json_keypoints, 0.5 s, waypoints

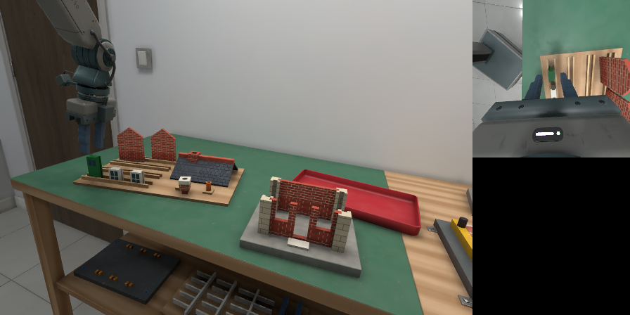R 379 427 99, -13 11 -98, 68 73 -1, 37. Camera 361 -291 305, 50 80 -33, 85 -52 5
{"arm": {"points": [395.3, 413.4, 217.5, 359.9, 405.9, 99.6, 399.0, 448.1, 99.2]}}

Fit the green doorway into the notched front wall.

{"arm": {"points": [395.0, 413.4, 188.7, 360.7, 406.0, 70.4, 399.4, 448.5, 70.5]}}
